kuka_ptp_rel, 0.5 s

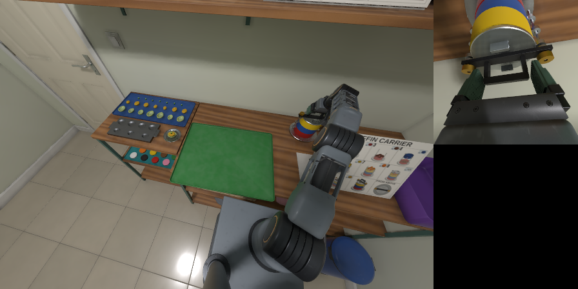R joints 20 66 36 12 55 152, 740 -211 181, 43 2 -90, -5 100 0, 87. Torso joints 547. Base. Head 14 55. Camera 9 184 744, 55 14 -82, 25 -97 0

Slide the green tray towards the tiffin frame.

PTP_REL {A1 -0.53, A2 -5.72, A3 4.14, A4 -0.59, A5 1.85, A6 0.58}
GRIP(47.5)
